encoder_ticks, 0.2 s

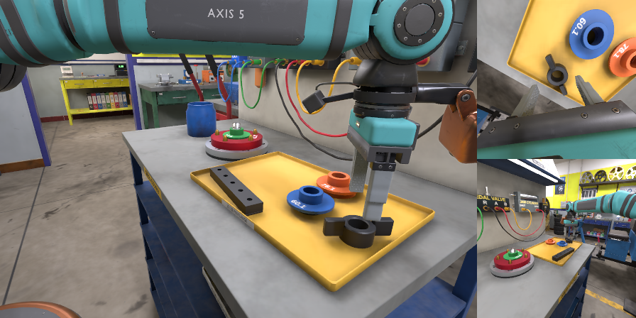R joints 23 20 73 0 87 8, 794 -315 79, 0 0 -100, 51 86 0, 72. Camera 503 -564 262, 33 88 -34, 93 -36 0
2313,2273,2876,2048,3041,2136,72

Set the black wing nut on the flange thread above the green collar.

2312,2274,2886,2048,3029,2136,72
